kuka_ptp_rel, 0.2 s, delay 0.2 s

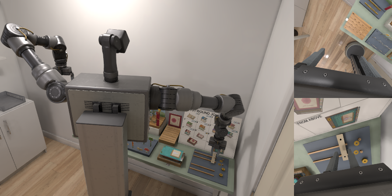R joints 63 73 -118 77 -36 4 -62, 325 -644 859, 0 0 -100, -37 -93 0, 29. L joints -24 133 24 117 -65 31 142, 424 436 1292, 0 0 -100, 0 -100 0, 110. Torso joints 918. Base. Camera -719 -216 1797, 89 6 -45, 8 -100 3

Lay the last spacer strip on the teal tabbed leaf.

R: PTP_REL {A1 -2.00, A2 -0.87, A3 -0.09, A4 -0.82, A5 1.99, A6 0.03, A7 0.44}
L: PTP_REL {A1 -0.06, A2 0.04, A3 0.01, A4 -0.06, A5 0.02, A6 0.02, A7 -0.01}
